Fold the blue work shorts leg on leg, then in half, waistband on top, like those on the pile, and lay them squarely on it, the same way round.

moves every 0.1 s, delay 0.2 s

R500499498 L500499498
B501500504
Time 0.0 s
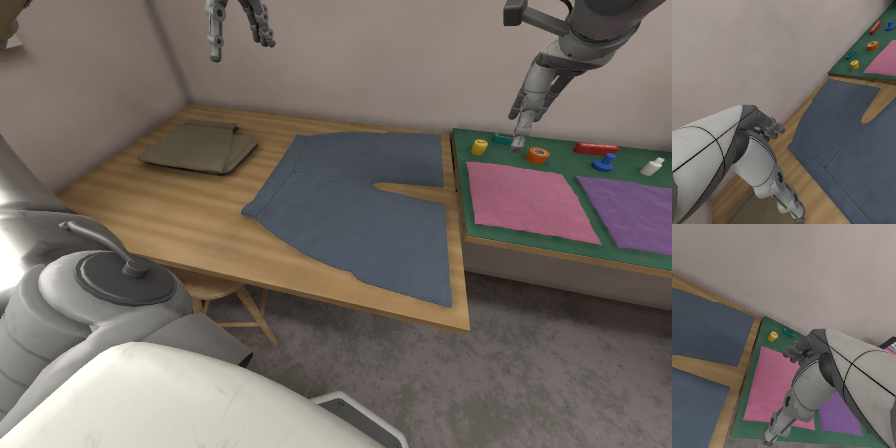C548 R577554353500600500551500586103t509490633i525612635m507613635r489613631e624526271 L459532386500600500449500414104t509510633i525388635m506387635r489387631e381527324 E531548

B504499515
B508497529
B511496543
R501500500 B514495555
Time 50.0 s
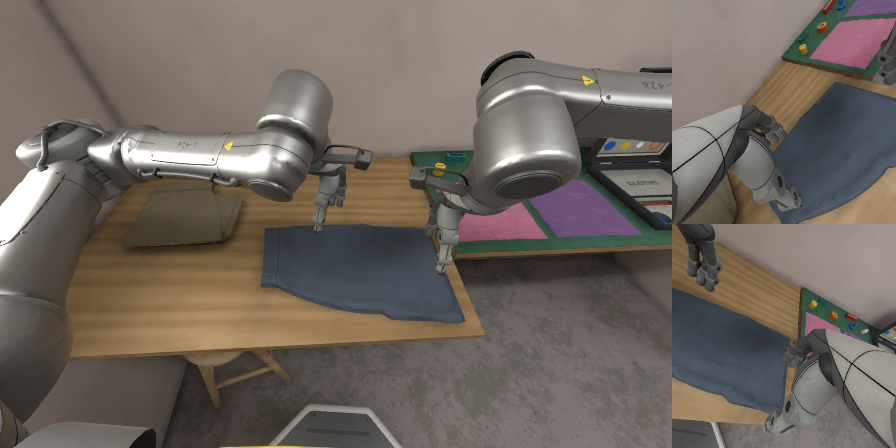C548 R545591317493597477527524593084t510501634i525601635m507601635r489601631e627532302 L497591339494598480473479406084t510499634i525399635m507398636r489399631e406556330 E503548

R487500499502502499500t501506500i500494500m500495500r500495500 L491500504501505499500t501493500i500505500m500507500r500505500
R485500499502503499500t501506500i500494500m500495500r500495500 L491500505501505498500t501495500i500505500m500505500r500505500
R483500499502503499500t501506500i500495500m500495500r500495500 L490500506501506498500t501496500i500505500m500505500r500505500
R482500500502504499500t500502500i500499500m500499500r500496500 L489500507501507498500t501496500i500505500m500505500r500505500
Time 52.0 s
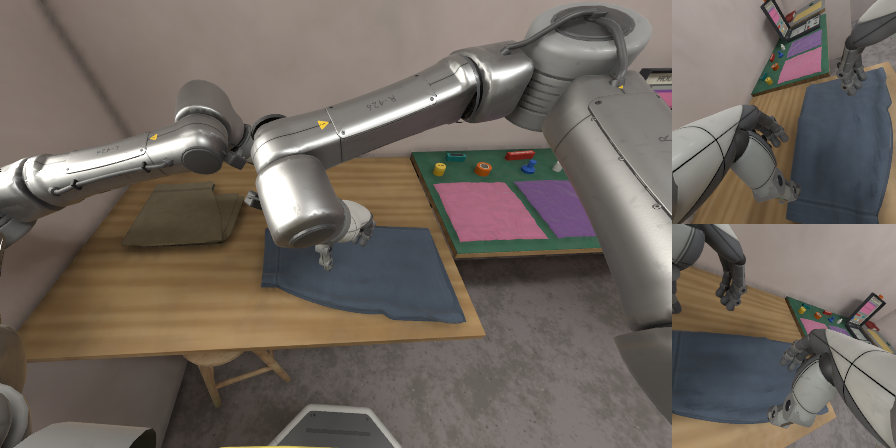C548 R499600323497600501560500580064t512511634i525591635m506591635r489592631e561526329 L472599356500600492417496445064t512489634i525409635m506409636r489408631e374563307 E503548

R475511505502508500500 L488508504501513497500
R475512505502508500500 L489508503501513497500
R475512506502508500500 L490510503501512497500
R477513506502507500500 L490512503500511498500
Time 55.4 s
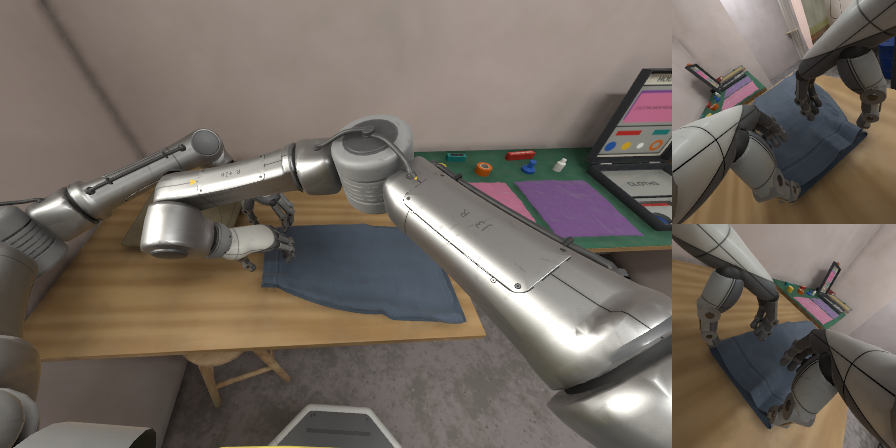C548 R460628336505599510589491545064t512511634i525591635m506591635r489592631e514552320 L457628362508599487401509512064t512489634i525409635m506409636r489408631e377578305 E503548

R500510500 L502509499
R500510500 L501509499
R500511499e499515498 L501512497
R500511499e500518498 L501512498
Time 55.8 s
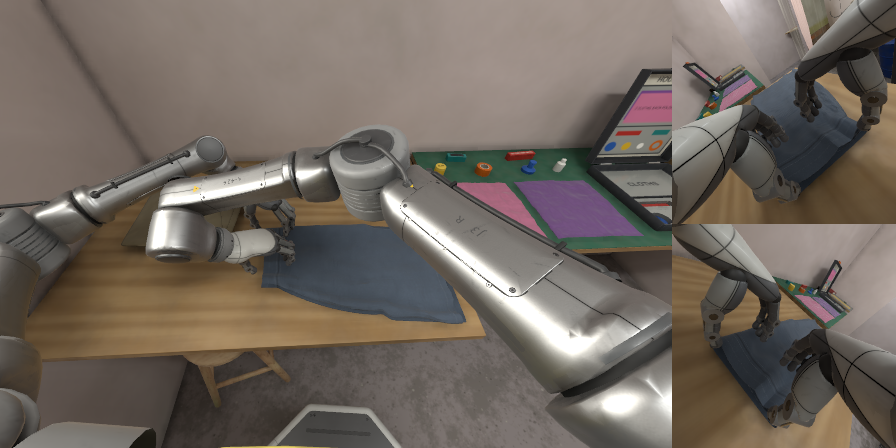C548 R460632337505599510589491545064t512511634i525591635m506591635r489592631e514555320 L458632362508599487401509512064t512489634i525409635m506409636r489408631e378580305 E503548

R501512499e500517498 L501512499
R501511499 L501510500
R501510499 L501509499
R501509498 L501508499
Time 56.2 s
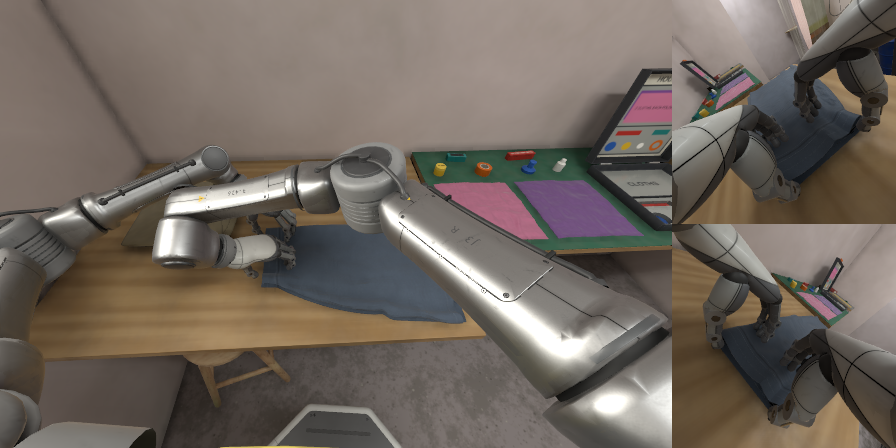C548 R460637337505599510589491545064t512511634i525591635m506591635r489592631e514561319 L458638362508599487401509512064t512489634i525409635m506409636r489408631e378582305 E503548

R501508498e501512498 L501508499
R501506499 L501506499
R501504499 L501505499
R501502500
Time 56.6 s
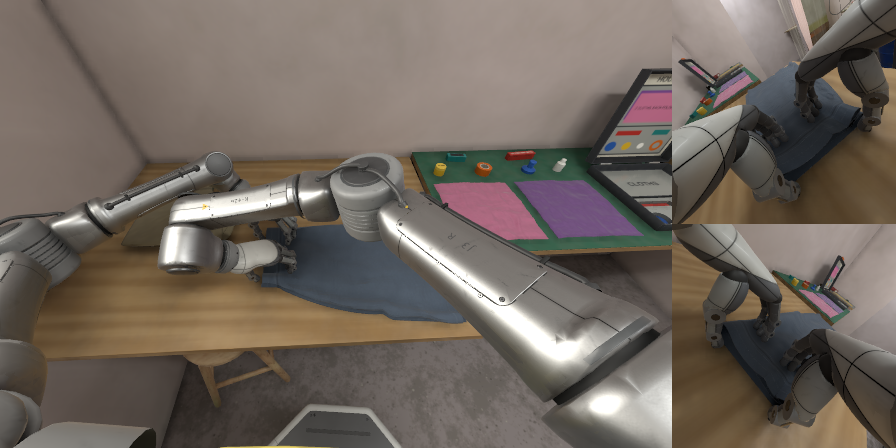C548 R460641336505599510589491545064t512511634i525591635m506591635r489592631e514564319 L458641362508599487401509512064t512489634i525409635m506409636r489408631e379584305 E503548

hold
hold
R503503501499500502500t501504500i500496500m500497500r499497500 L502504499500500502500t501496500i500504500m500504500r500503500
R505504502498500504500t501505500i500495500m500495500r499495500 L505505499500500505500t501495500i500505500m500505500r500505500
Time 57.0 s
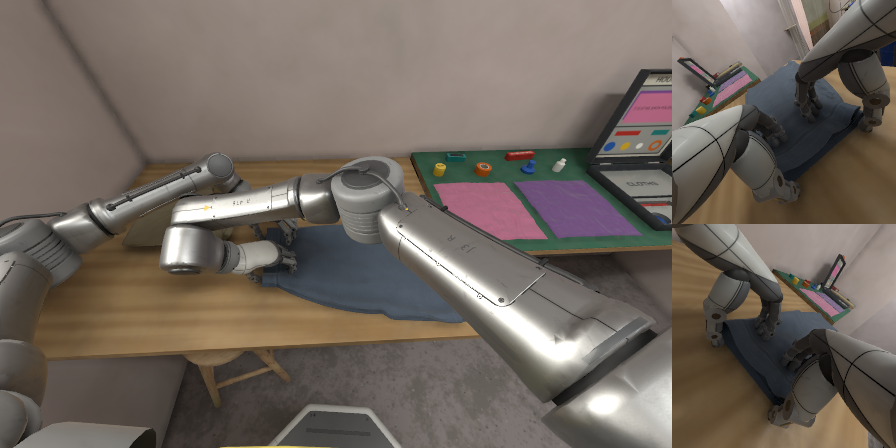C548 R459641337504599510589492546064t512511634i525591635m506591635r489592631e514565319 L458641362507599487401508512064t512489634i525409635m506409636r489408631e379584305 E503548

R506503502498500503500i500495500m500495500r500495500 L506505498t501495500i500505500m500505500r500505500
R505503501t501505500i500495500m500495500r500495500 L504504498t501495500i500505500m500505500r500505500
R503503501t501504500i500495500m500496501r500495500 L503504498t501496500i500505500m500504501r500505500
R503503501500500501500t501504500i500495500m500496501r500495500 L503504498i500505500m500504501r500505500
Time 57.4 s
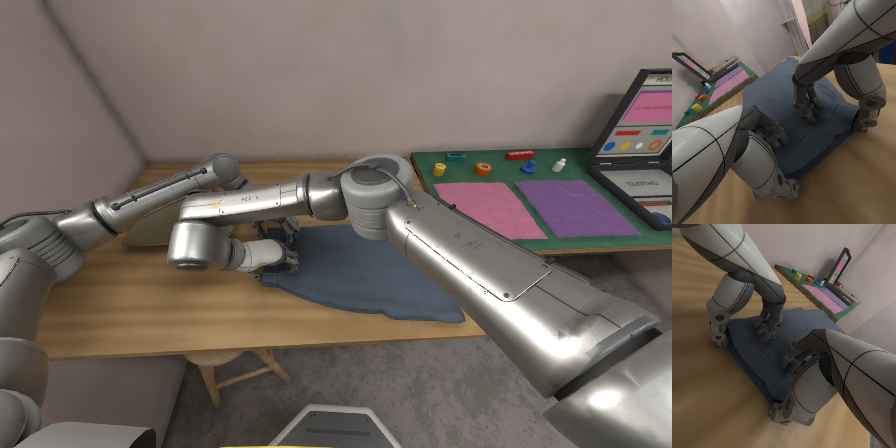C548 R461642338501600508589496546053t513515634i525584635m507585634r489586631e517565321 L459641362503599488401504512054t513485634i525415635m507414634r489414631e380584306 E503548

R503503501r500495500 L503504498t501495500i500505500m499504501r500505500
R503503501t501504501i500496500m500496501r500495500 L503504498i500505500m499504501r500505500
R503503501i500496500m500496501r500495500 L503504498t501495500i500505500m500504501r500505500
R503503501t501504500i500496500r500495500 L503504499i500505500m500503501r500505500
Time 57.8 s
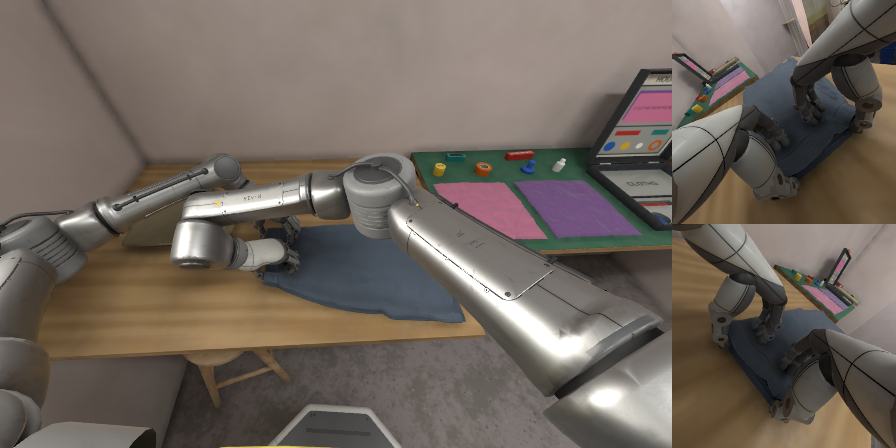C548 R462642339501600508589495546045t513519634i525580635m507581634r489580631e518565322 L460641362503599488401505512046t513482634i525421635m507420634r489420631e380584307 E503548

R503503501t501506500i500496500m500496501r500495500 L503504499t501496500i500505500m500503501r500505500
R503503501i500496500r500495500 L502504498t501496500i500505500m500503501r500505500
R503503501t501505500i500496500m500496501r500495500 L502504498t501495500i500506500m500503501r500505500
R503503501t501506500i500496500m500496501r500495500 L502504499t501495500i500506500m500503501r500505500
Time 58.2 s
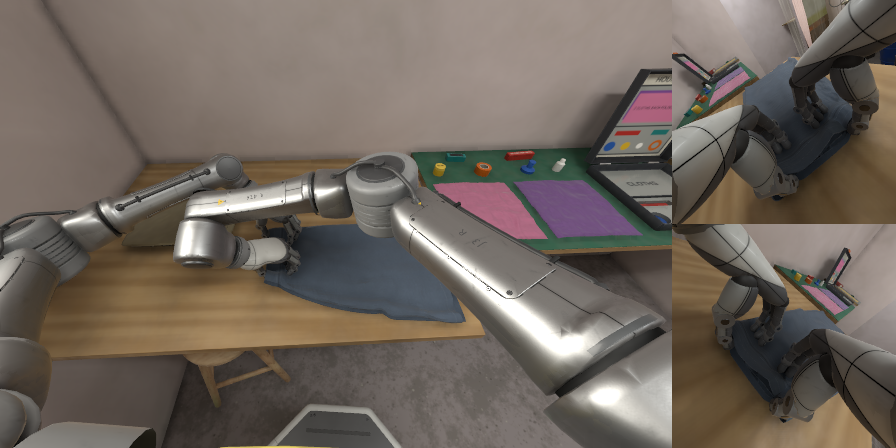C548 R463641339501600508589496546038t514522634i524576635m507576635r489574631e519565322 L462641362503599488401505512038t514480634i525426636m507424634r489425631e381584307 E503548

R503503501t501506500i500496501m500496501r500495500 L503504499t501495500i500506500m500503501r500506500
R503504500t501507500i500496501m500496501r500495500 L502504498t501495500i500507499m500503501r500506500
R503504500t501507500i500495500m500496501r500494500 L502504498t501495500i500507499m500503501r500506500
R503504501t501508499i500493499m500496500r500494500 L502505499t501494500i500507499m500503501r500506500
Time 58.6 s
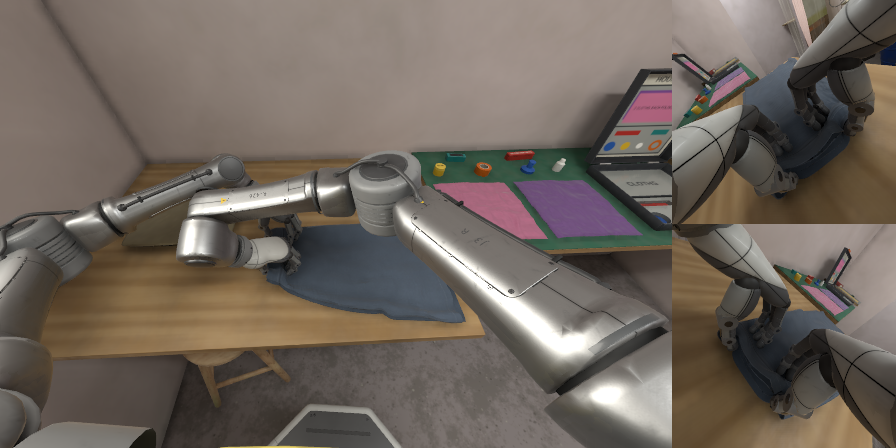C548 R464641340501600508589496546030t514525635i524571636m506572635r489569632e520565323 L463641362504599488401505512030t514476634i525431636m507429634r489430632e382585308 E503548

R503504501t501508499i500493499m500502500r500494499 L502504499t501494500m500503501r500507499
R503504501t501508500r500493499 L502504498t501494500i500506500m500503501r500507499
R503504501t501507500i500499500m500503501r500494499 L502505498t501493500i500505500m500503501r500507499
R503504500t501505499r500494500 L502505498t501493500i500506500m500503501
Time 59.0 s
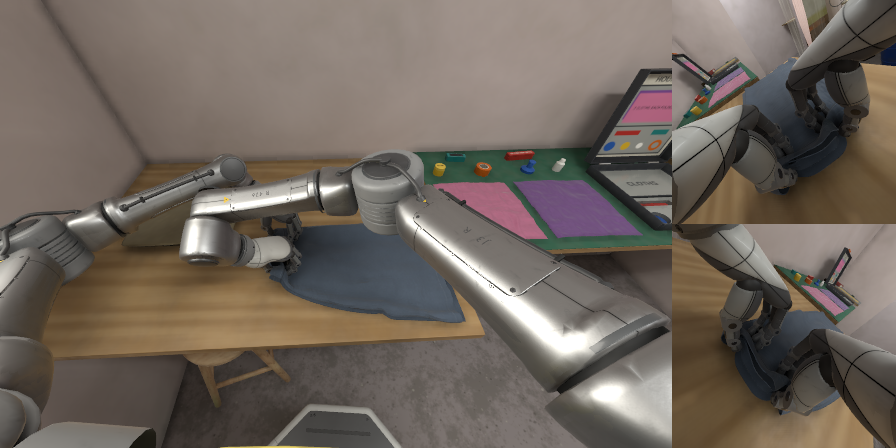C548 R465641340501600508589496546020t515531635i525565635m506569634r489563632e521565323 L464641362503599488401505512019t515471635i525438636m507435634r489436632e382585308 E503548

R503504500t502520494i499490497m500497500r500500499 Lt501492499i500507499m500503501r500506500
R503504500t504536485i498481493m500492498 L501505498t501497499i500507499m500503501r500506500
Rt506545476i497475488m500489496 Li499502499m500504501r500506500
Rt505538478i496477489r500494498 Lm500504501r500507499
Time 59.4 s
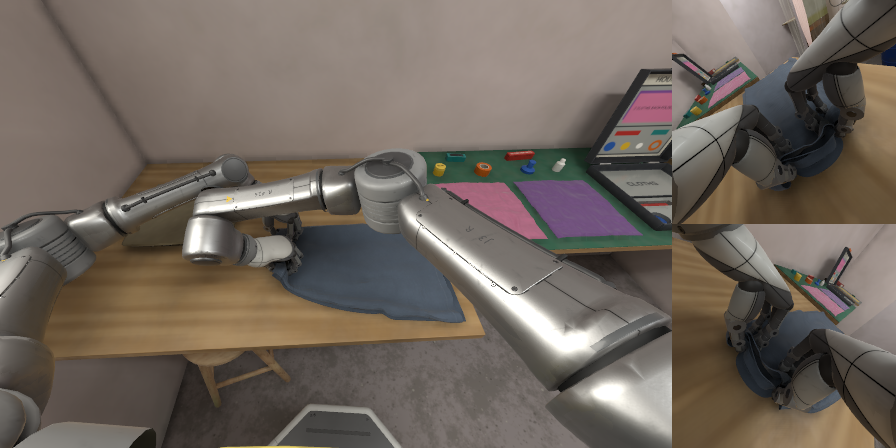C548 R466641341500600508589496546007t517541633i525562635m507566633r489561631e522565324 L465641361503599488401505512009t516467635i526444636m507439635r489441632e383585308 E503548

Rt505537479i497477489r500494498 Lt500498500i499501500m500499501r500505499
Rt505537479i497476489m499491497 Lt502481494i498511496m499503498r500505498
Rt505537479r500496499 Lt504465486i496520491m499508496r500507497
Rt505537479 Lt506456477i493526486m499512494r500508496
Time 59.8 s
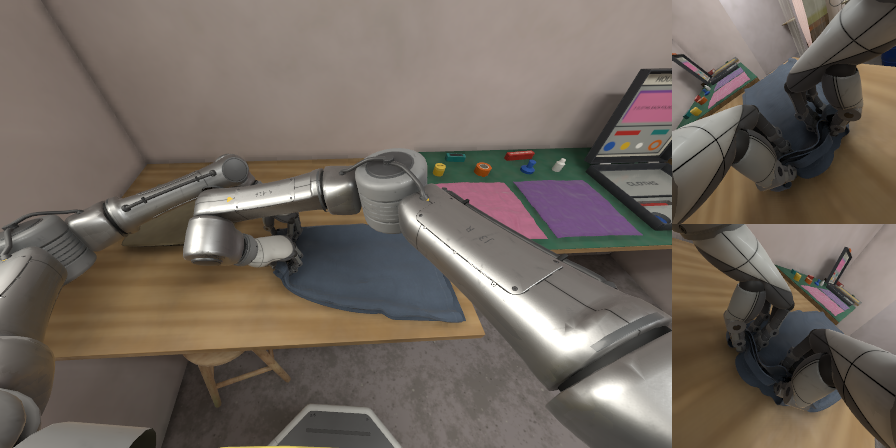C548 R466641341500600508589496546003t517543632i524561634m507565633r488559630e522565324 L465641361503599488401505512006t516465634i525445636m507441634r489445632e383585308 E503548

Rt505538479i496475489m500490497 Lt506457477i494526486
Rt505538478r500496499 Lt506457477i494527486m499511495
Rt505539478i496475488m499490496 Lt506457477i493527486m499512495
Rt505540478i495475488m499489496 Lt506457477
Rt505540478r500496498 L499505500t506456477i492528485m500513494
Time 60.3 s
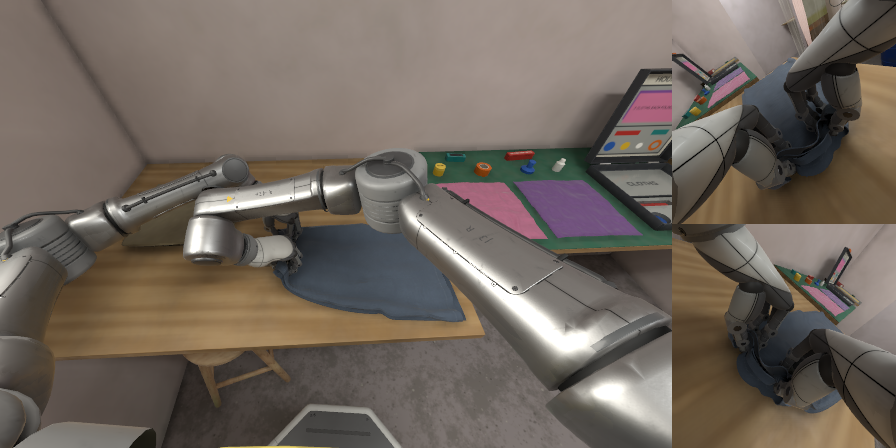C548 R466641341500600508589496546003t517543633i526560635m507564634r488557630e522565324 L465641361503599488401505512003t516463633i525445636m506442634r489448631e383585308 E503548

R501504499t505540477i496474487 L499505500500500501500t506456476
Rt505540477i495473487m499488495 Lt506455476
Rt505540477 Lt506455476m499513494
R501502499t506540476 L499504499t506455476
R502499499499501501500t506541476 L500501499t506455476m499514494
R503494498t506541476e501492502 L501497500t506455476
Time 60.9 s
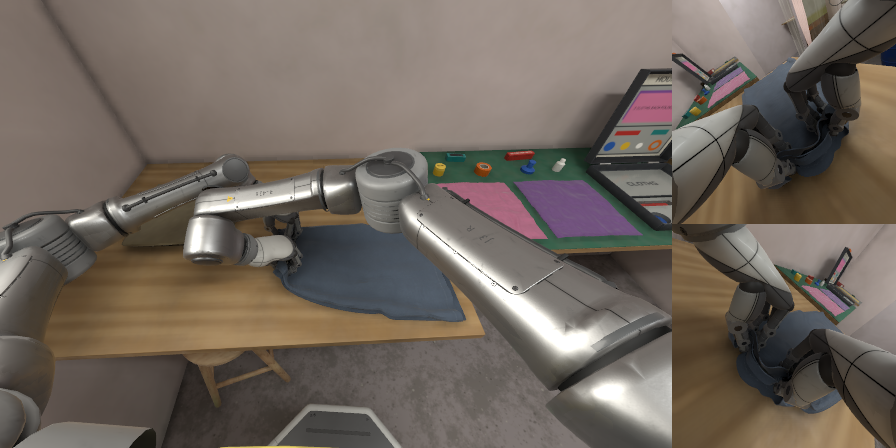C548 R466641341500600508589496546003t517543633i526560635m506564634r488555630e523564324 L465641361503599488401504512002t516463634i526446636m507443634r489448630e383585309 E503548

R504489497t506541476e502486503 L503493500500499502500t506454476
R506485497500501501500t506541476e505484504 L504488499t507454475
R507484496500502501500t506541476e507485504 L506485499500499501500t507454475m496514493
R509484496500502501500t506541476e507483504 L508483500500499501500t507454475
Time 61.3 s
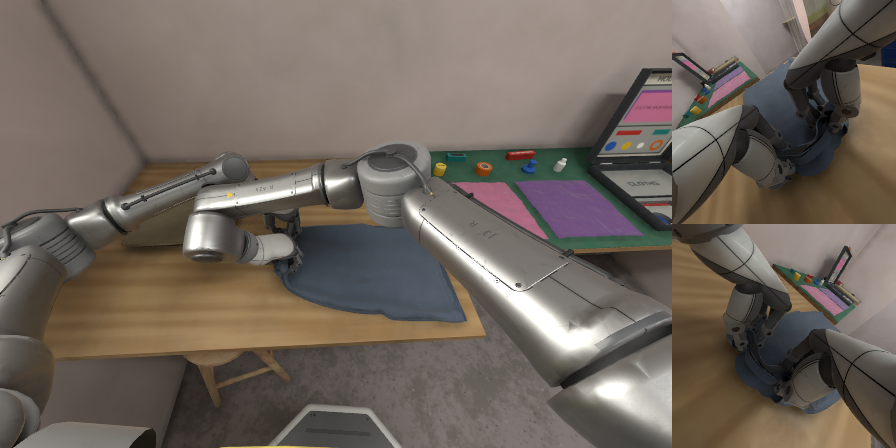C548 R467638340499600508589497545002t517543633i526560636m506564634r488555629e525559324 L466639361501599488401503511002t516462634i526446636m510443635r489450630e383583308 E503548

R510484496500502501500t506541476m500488495e506478504 L509484501t507454475
R511484496500503501500t506541476e505475503 L511484502t507454475e507492509
R513484495500503501500t506541477e505476503 L512484502500500501500t507454475m495515492
R514485494500503501500t506541477i493473487e508474502 L513483502t507454475
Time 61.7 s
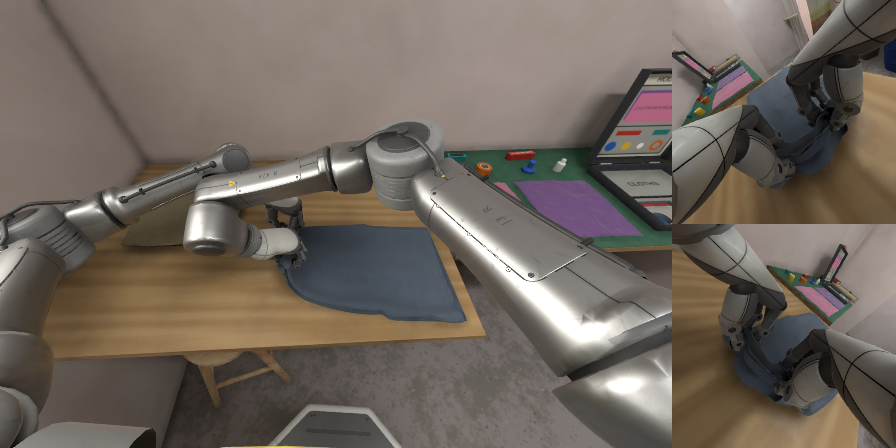C548 R470632339498600508590498543002t517543633i526560636m506564634r488555629e526553326 L469633361501599488401502510002t516462634i526446636m510443636r489452629e383581310 E503548

R514487493t506541476e505477501 L514486502t507454475
R513488493499502500500t506541476i493471486m500487494e507480501 L514486503501499500500t507454475
R513490493499502500500t506540476m500486494e508483501 L513488504t507454475
R512493493499502500500t506540476e507489501 L511489504t507454475
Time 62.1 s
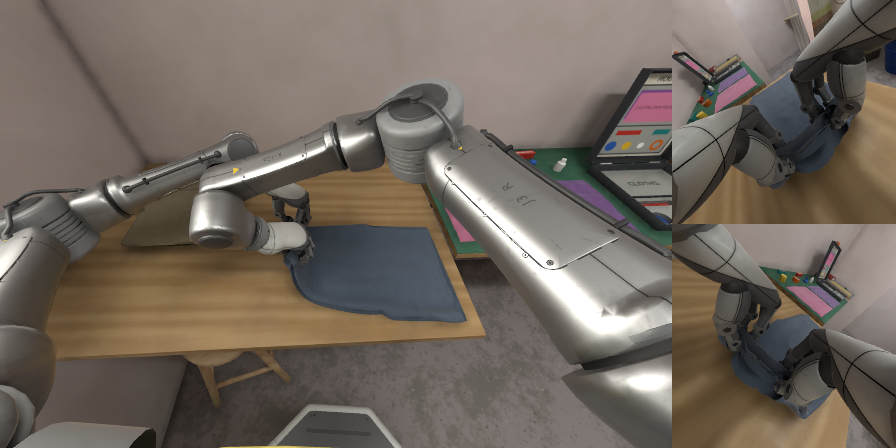C548 R476626338497599510592499539002t518545633i527562636m506564635r488555629e530540327 L474627361500599487400501510001t517461634i526445636m510443636r489452629e387577314 E503548

R510494493t505540476e507492501 L509492505t506455475
R507496493499501500500t505540476i493469485 L506494505501500501500t506455475
Rt505539476m499485493 Lt506455474m495517491
Rt505539476 L500497504t506455474
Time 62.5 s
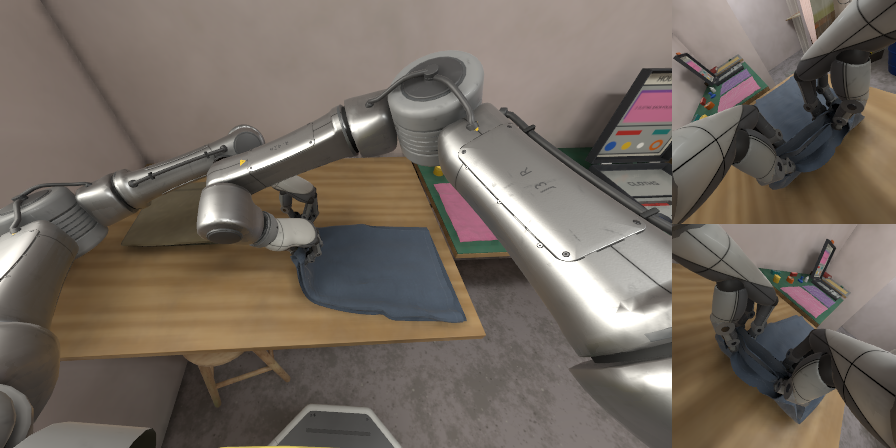C548 R480623338496599511593500536001t518546633i526563637m507565636r488555629e533535327 L479624362500599487400501509001t517460634i527444636m510442636r489452629e389577316 E503548

Rt505539476 Lt506455474
Rt505539476 Lt506455474
R501500494t505539476 L501497504t506455474
R504497497499498500500t505539476 L505493503t506455474
R507493501498497500500t505539476 L509489503t506455474
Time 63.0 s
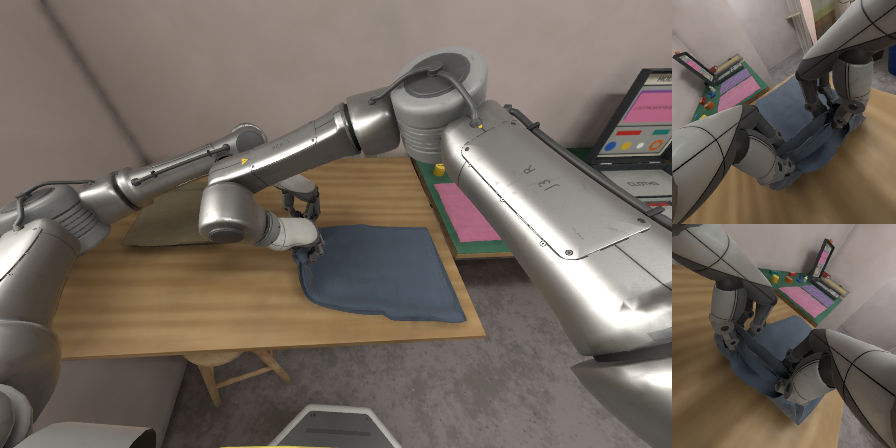C548 R481623337496599511594499535001t518547633i527563637m507565636r488555629e533535327 L479624362499599487400500509001t517460634i527444636m510442636r489452629e389576316 E503548

R510490503498497500500t505539476 L512486502501501500500t506455474
R510489504t505539476 L513486501t506455474
R510489505499498500500t505539476 L513486500t506455474
R510489504499497499500t505539476 L513486499500501500500t506455474
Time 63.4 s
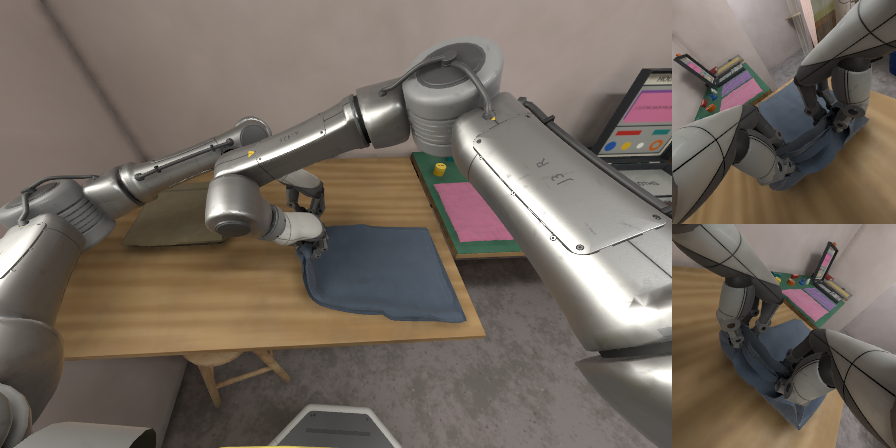C548 R484619339496599509592500538001t518546633i527562637m507565636r488554629e537532328 L483619362499599488400500509001t517461634i527445636m510442636r489452629e392575319 E503548

R511488503500498500500t505539476 L513486498t506455474
R511488502500499501500t505539476 L513485498500501501500t506455474
R512487502t505539476 L513485499t506455474
R512486501500500501500t505539476 L514485500499500501500t506455474
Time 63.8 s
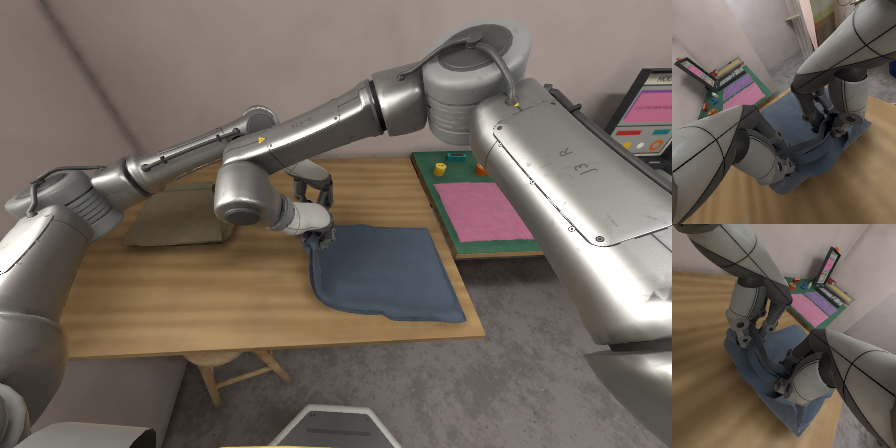C548 R487615341496600509591500541001t518546633i527562637m507565636r488554629e541529328 L488614362498599488401500510001t517461634i526445636m510442636r489452629e395573321 E503548

R513485500501500501500t505539476 L514485500t506455474
R513485500501499502500t505539476 L513485500500500501500t506455474
R514485499t505539476 L513485499500500501500t506455474
R515486499500500501500t505539476 L514486499500500501500t506455474
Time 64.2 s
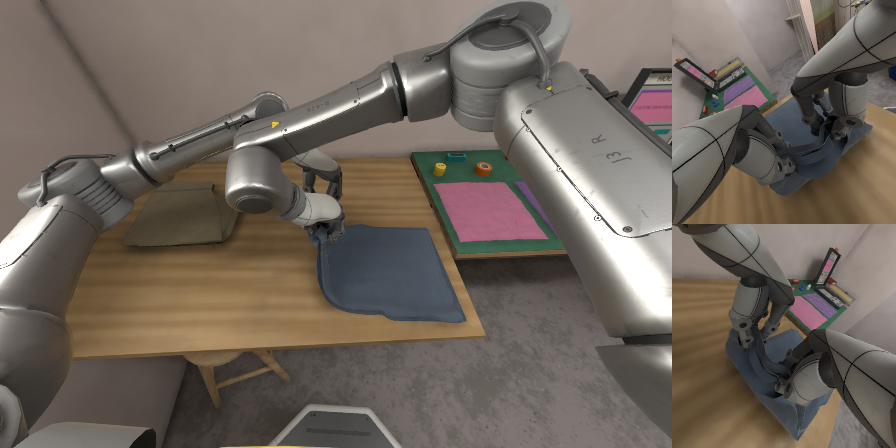C548 R492610341494599509591502542001t518546633i527562637m507565636r488554629e547525328 L493608363497599487401498510001t517461634i526445636m510442636r489452629e399570324 E503548

R515486499500500501500t505539476 L514487500500500501500t506455474
R514487499t505539476 L513489500500500501500t506455474
R514488498501499501500t505539476 L514489500499500501500t506455474
R514489498t505539476 L514491500499500501500t506455474
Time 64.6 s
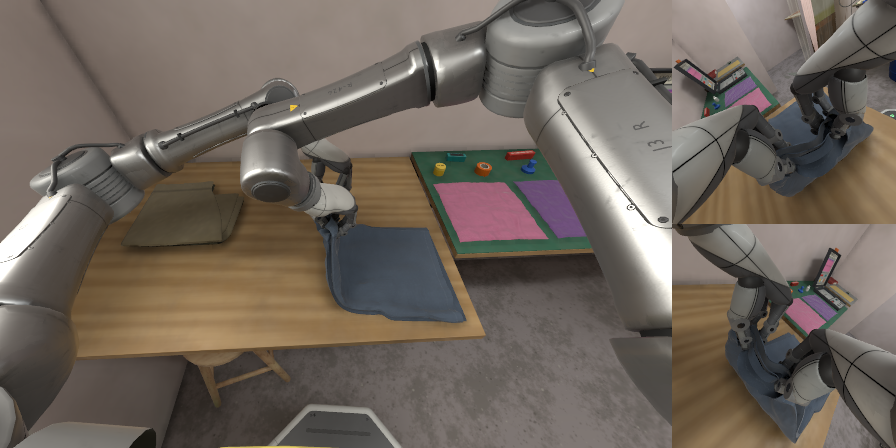C548 R498604342492599509591503542001t518546633i527562637m507565636r488554629e554520328 L498603363495599487401497510001t517461634i526445636m510442636r489452629e404567327 E503548

R515491499500500502500t505539476 L514492500500500502500t506455474
R515493499500500502500t505539476 L514494499500500502500t506455474
R515495499501499502500t505540476 L515496500500500502500t506455474
R514496499501499502500t505540476 L515496500499500502500t507455474
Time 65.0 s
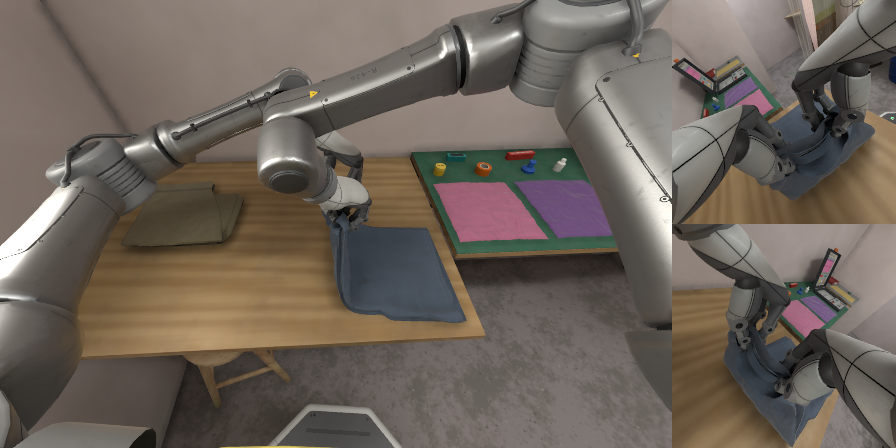C548 R503600342490599510590505543001t518546633i527562637m507565636r488554629e561517327 L504600363493599486401495510001t517461634i526445636m510442636r489452629e409564330 E503548

R514496500501499503500t505540476 L515496499499500503500t507455474
R515496499501499503500t505540476 L515497499500500503500t507455474
R515497499501499503500t505540476 L515498500500500502500t507455474
R514498499501499503500t505540476 L514499500500500502500t507455474
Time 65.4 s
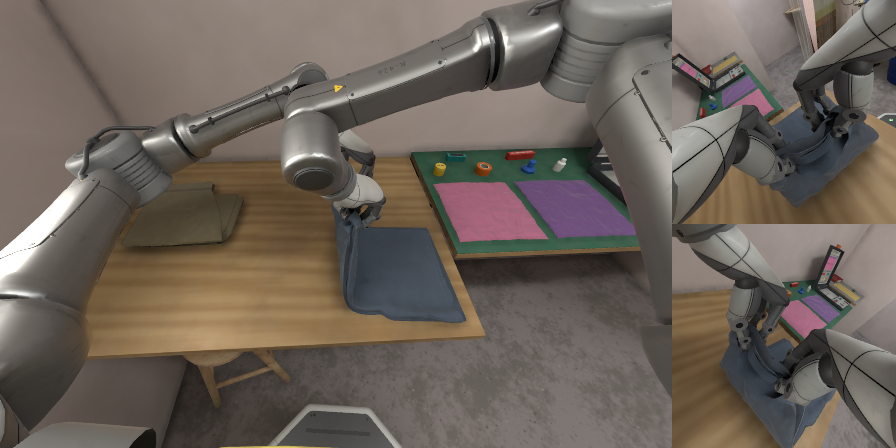C548 R510599342485598512589508545001t518546633i527562637m507565636r488554629e572515325 L510598364489598484401491510001t517461634i526445636m510442636r489452629e417562333 E503548

R514500500500500502500t505540476 L514501499t507455474
R514501500500500502500t505540476 L514504499500500501500t507455474
R514504500t505540476 L513506500500500501500t507455474
R514506500499500501500t505540476 L513507500501500502500t507455474
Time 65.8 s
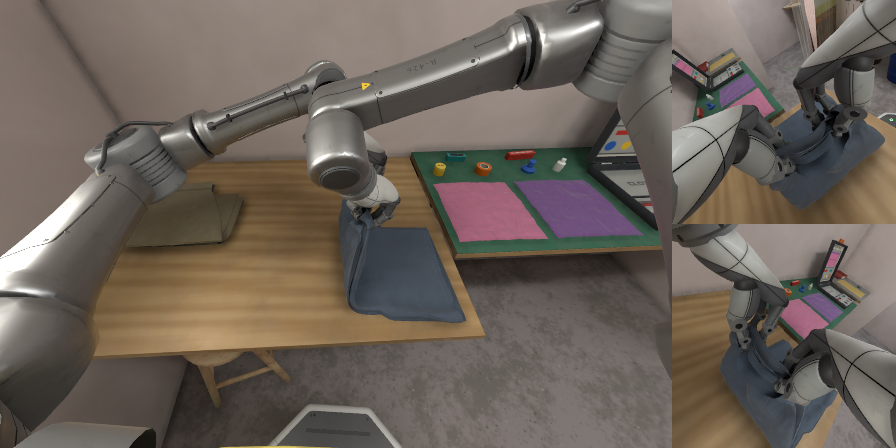C548 R515599342482598512589511545001t518546633i527562637m507565636r488554629e577515324 L515599364487598484401489511001t517461634i526445636m510442636r489452629e422561334 E503548

R513508500499500501500t505540476 L513509499t507455474e513500502
R513509500t505540476 L513511499501500501500t507454474
R513511499499500501500t505540476 L513512499500500501500t507454474
R513512499499500502500t505540476 L512512499500500501500t507454474
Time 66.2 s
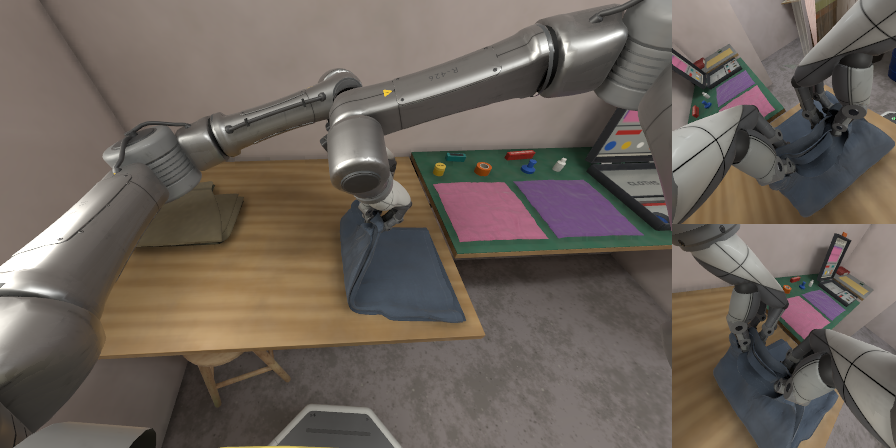C548 R520602343480597511588513545001t518546633i526562637m507564636r488554629e584516323 L521603364485598484401487510001t517461634i526445636m510442636r489452629e427562335 E503548

R514512500t505540476 L513513499501500501500t507454474
R513513500500500501500t505540476 L512513500501500502500t507454474
R513514500499500501500t505540476 L512513499t507454474
R513514499499500501500t505540476 L512512500t507454474
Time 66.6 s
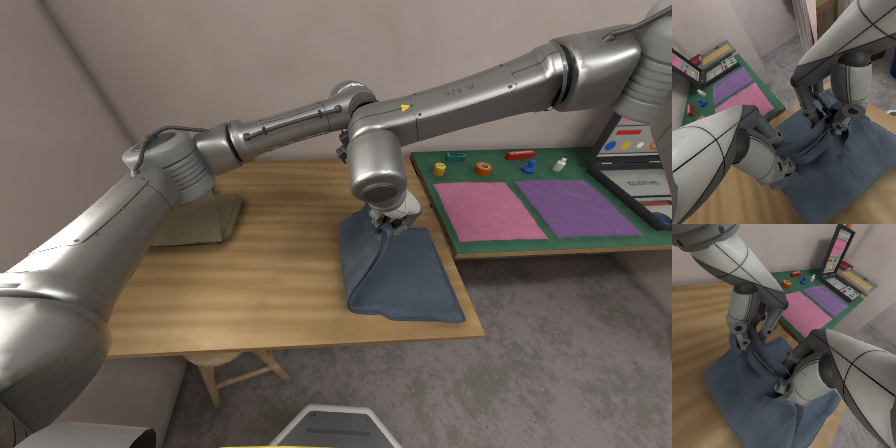C548 R526607343478597510588515545001t518546633i526562637m507564636r488554629e590520322 L526609364483597485402485510001t517461634i526445636m510442636r489452629e433564336 E503548

R513513499t505540476 L512512499501500501500t507454474
R512511500500500501500t506540476 L512511499t507454474
R512511500499500502500t506540476 L512510499500500502500t507454474
R512511500t506540476 L511510500t507454474
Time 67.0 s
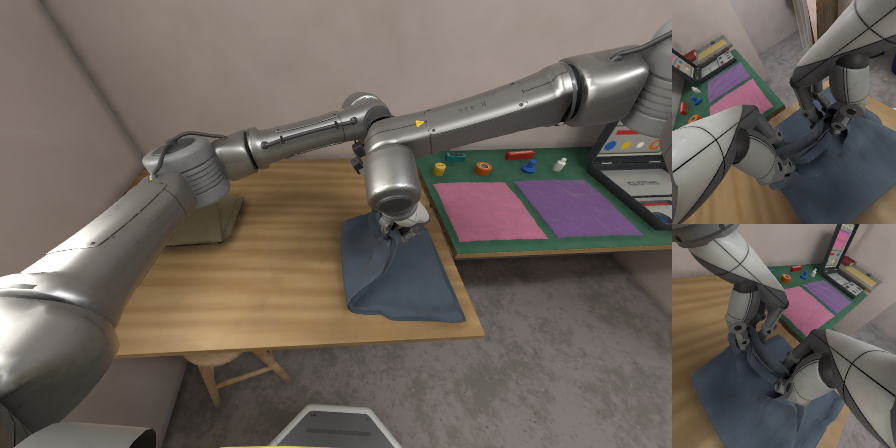C548 R531613343477597509588517545001t518546633i526562637m507564636r488554629e595523321 L531614365481597485402483511001t517461634i526445636m510442636r489452629e439566336 E503548

R512511499499500502500t506540476 L511510500501500502500t507454474
R512511499t506540476 L511510499t507454474
R511510500500500501500t506540476 L511510499501500501500t507454474
R511510500500500501500t506540476 L511511499501500501500t507454474
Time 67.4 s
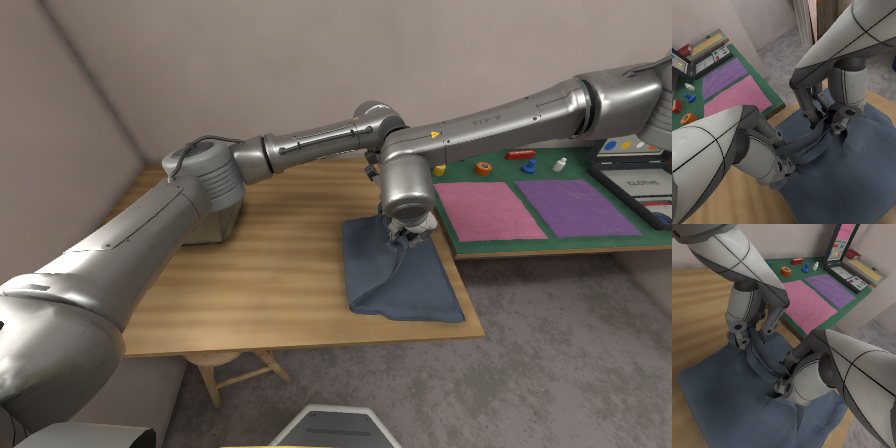C548 R537619343474596508587520545001t518546633i526562637m507564636r488554629e603528319 L537620365478596485403480510001t517461634i526445636m510442636r489452629e447568335 E503548

R511511500499500502500t506540476 L510511500501500502500t507454474
R511511500t506540476 L511510499t507454474
R512510499499500501500t506540476 L511509499500500502500t507454474
R512510499499500501500t506540476 L511509499t507454474
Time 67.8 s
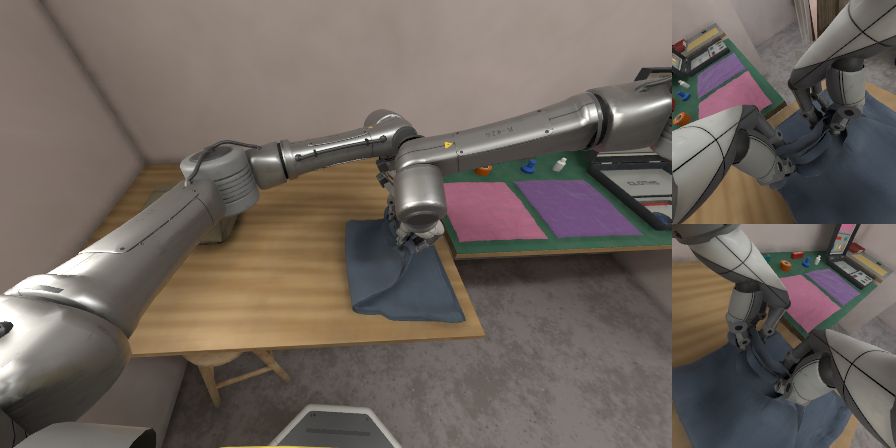C548 R541623344472596507587522545001t518546633i526562637m507564636r488554629e606530317 L541624365476596485403478510001t517461634i526445636m510442636r489452629e452569335 E503548

R512509500500500502500t506540476 L511509500501500501500t507454474
R513509500500500502500t506540476 L512508500501500501500t507454474
R514508500t506540476 L514507499t507454474
R515507500t506540476e510502493 L515507499501500501500t507454474
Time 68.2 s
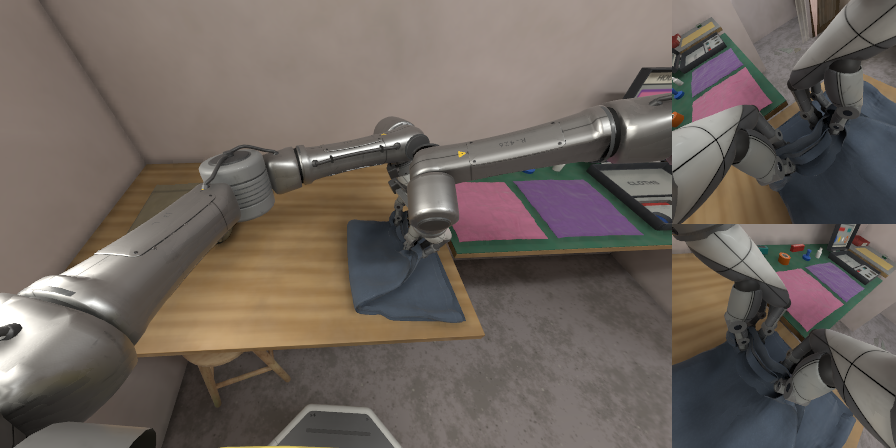C548 R547629344469595506586525544001t518546633i526562637m507564636r488554629e613533314 L547629366474595485404475510001t517461634i526445636m510442636r489452629e461570333 E503548

R516507499t506540476e512501492 L516506499t507454474
R516506500t506540476e511502492 L516505500t507454474
R512503500t506540476 L510502499t507454474
Rt506540476 L503500499t507454474
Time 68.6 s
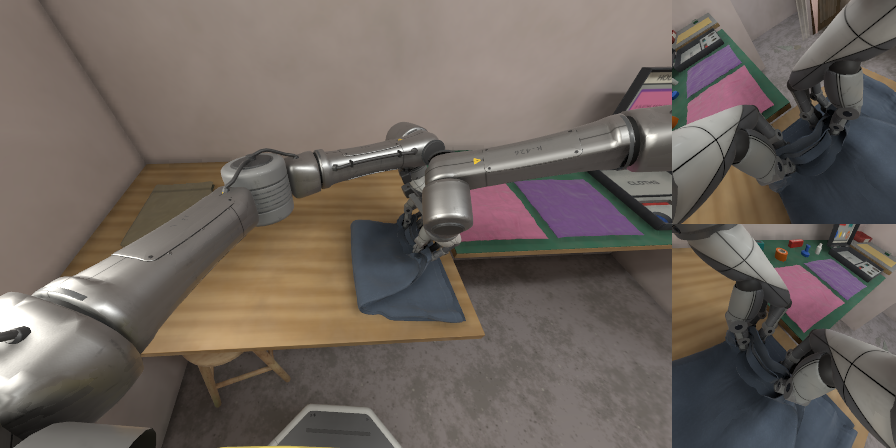C548 R554632344469595506586525544001t518546633i526562637m507564636r488554629e618534310 L554632366473595486404474510001t517461634i526445636m510443636r489452629e470571331 E503548

R499499499500500500500t506540476 Lt507454474
Rt506540476 Lt507454474
Rt506540476 Lt507454474
Rt506540476 Lt507454474
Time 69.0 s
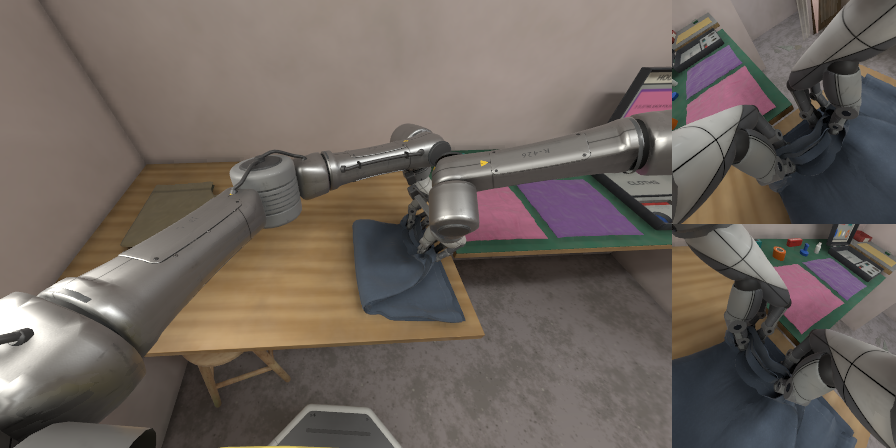C548 R556632345469595506586526544001t518546633i526562637m507564636r488554629e619534309 L555632366473595486404474510001t517461634i526445636m510442636r489452629e471571330 E503548

R499498499t506540476 L498499498t507454474
R497498499t506540476 L497499498499500500500t507454474
Rt506540476 Lt507454474
Rt506540476 Lt507454474
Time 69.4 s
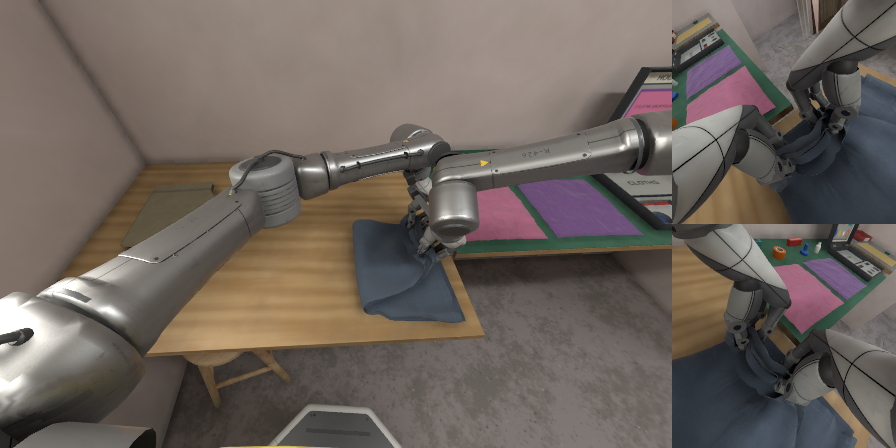C548 R555632345469595506586526544001t518546633i526562637m507564636r488554629e618534310 L554632366473595486404474510001t517461634i526445636m510443636r489452629e471571330 E503548

Rt506540476 Lt507454474
Rt506540476 Lt507454474
R500499498t504536479i494473487m499488494r500502501 L499499498500500499500t505459479i492524488m496514493r500497501
R501500498501500498500t499510495i497494497m500504499r500517504 L501499499500500497500t501483493i498500499m498497498r500484504
R502500498502500496500t495474502i499521500m500521500r500531503 L502499500500500496500t496518501i500473502m498473501r500464504
R502499498502500496500t493459501i499527499m500526500r501532501 L502499500500500496500t494535500i501464500m498468500r500457501
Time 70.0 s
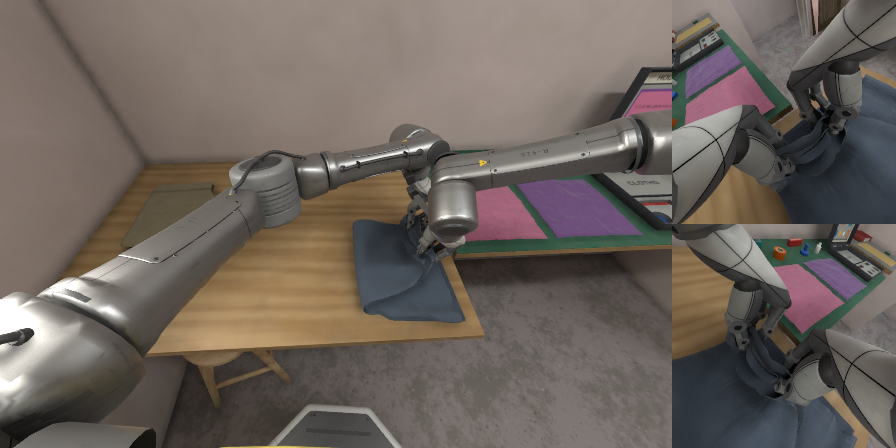C548 R555632344469595506586525544001t518546633i526562637m507565636r488556630e618534310 L554632366474595485404475510001t517461634i526445636m510442637r489450629e471571330 E503548

R503499498502500496500t493458499i499530498m500522500 L501499499500500496500t494540499i499465497m498471498
R502499498502500496500t497480498i500518498m500513499r500513499 L501499499500500496500t497520498i498482497m498484498r500487498
R502499498502501496500t499496499i500507499 L501499499500500496500t499504499i498494499m499493499r500496499
R502500498502500497500 L502499499499500496500
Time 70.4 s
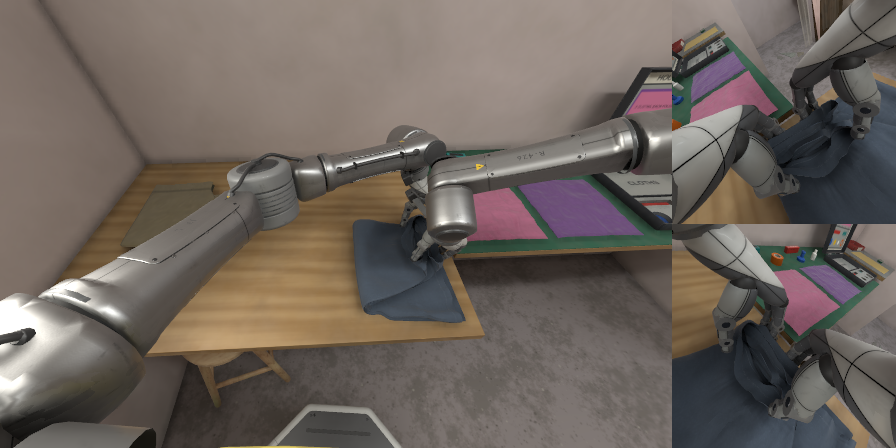C548 R557633344474596509587519545070t511506634i524593635m507592635r489591632e616533311 L556632366480597485402481510072t511494634i526406636m507407635r489405632e469573330 E503548

R502500498501500497500m500501500 L502499500499500496500
R502499498501500496500 L502499500500500496500
R502499498502500496500 L501499499500500496500
R502499498502500496500 L501499499500500496500
